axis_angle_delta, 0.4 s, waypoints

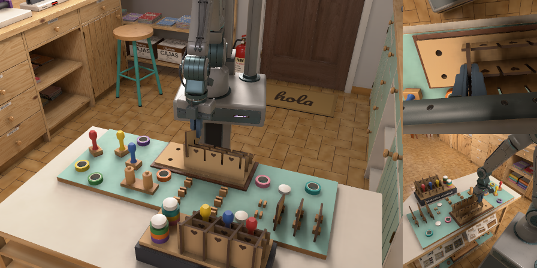R 413 0 921, 0 0 -100, 23 97 0, 5. Base. Camera 1424 162 1592, -83 -12 -55, -14 99 0

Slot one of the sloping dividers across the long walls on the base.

position: 0.1 -0.1 -0.5; gripper: 0.0
base: 0.0 0.0 0.0
